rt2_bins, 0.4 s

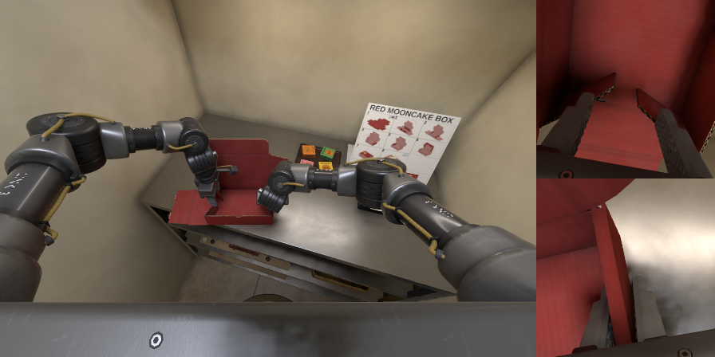R 537 -16 876, 50 0 -87, 0 -100 0, 15. L 518 194 930, 1 0 -100, -100 2 -1, 60. Base. Head 0 54. Camera 119 -1 1592, 58 0 -81, 0 -100 0

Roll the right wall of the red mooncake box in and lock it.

0 130 130 131 129 129 130 238 128 128 128 128 128 128 116 128 128 128 128 128
